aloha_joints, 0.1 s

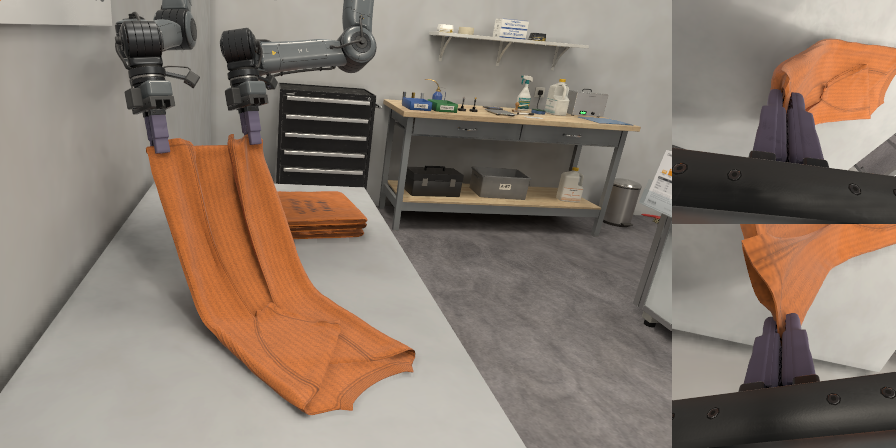R joints 25 -7 0 66 -28 -77 74, 607 -100 1107, 22 22 -95, 65 69 31, 6. L joints 25 7 -68 84 66 -100 -45, 447 53 1107, 21 22 -95, 65 69 31, 6. Torso joints 773. Base. Camera 1588 292 1344, -94 -3 -35, -6 99 8
[0.444, 0.118, -1.188, 1.461, 1.148, -1.750, -0.788, 0.06, 0.440, -0.119, -0.008, 1.150, -0.486, -1.337, 1.293, 0.07, 0.773, 0.000, 0.000, 0.000]

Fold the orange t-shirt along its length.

[0.444, 0.121, -1.194, 1.465, 1.150, -1.753, -0.784, 0.08, 0.434, -0.119, -0.008, 1.157, -0.487, -1.337, 1.294, 0.06, 0.773, -0.040, -0.010, -0.030]
